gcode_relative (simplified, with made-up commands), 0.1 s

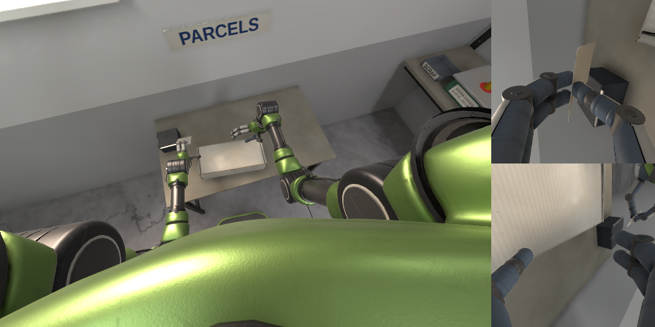R 543 -78 992, 2 74 -67, 1 67 74, 88, tips 0 -53 146, 12 52 147, -12 52 147. L 576 222 968, 94 5 -34, -34 -1 -94, 0, tips 0 6 145, 12 -7 147, -12 -8 146. Base. Head -12 69. Camera 88 -12 1814, 35 -7 -93, -20 -98 0

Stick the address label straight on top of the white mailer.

T1 G91 G1 X0.0 Y0.0 Z0.0 A0.0 B0.0 C0.0 S87.2
T2 G91 G1 X-9.7 Y-21.7 Z2.2 A-0.3 B0.7 C-0.3 S0.3
